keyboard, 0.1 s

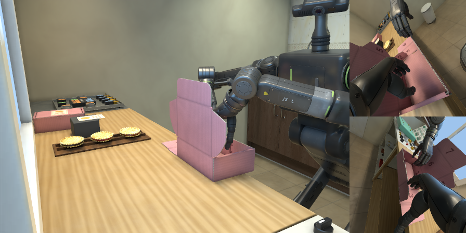R 129 300 1075, -10 98 -15, -1 -15 -99, 96, tips 15 -37 106, 21 96 126, 4 94 125, -12 96 121, -28 97 106. L 137 296 829, -8 99 -6, 48 -1 -88, 46, tips 15 -16 124, 21 -77 126, 4 -78 125, -13 -78 122, -28 -80 109. Base. Camera 1223, -1 24 97, 100 3 0

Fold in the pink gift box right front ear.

R> d4 w6 k1 e1 l1 index 0 -2 0 middle 0 -2 0 L> a2 f7 w3 x1
